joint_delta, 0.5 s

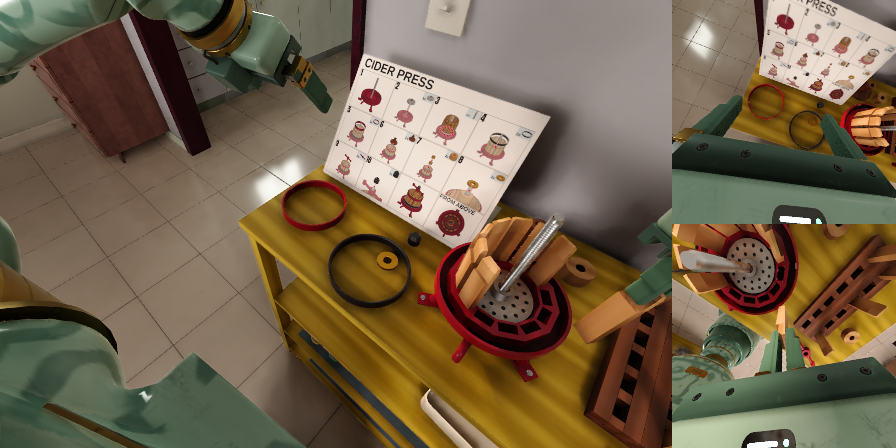R joints 110 36 -92 104 -117 112 -11, 473 -142 1031, 0 0 -100, 68 -73 0, 7. L joints 101 80 -65 134 -135 103 21, 456 329 1131, 63 0 -77, 0 -100 0, 110. Torso joints 298. Base. Camera 147 43 1331, 55 37 -75, 55 -83 0

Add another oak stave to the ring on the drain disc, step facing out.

R510344508483537470341493 L500499500500499501500500 B500500500
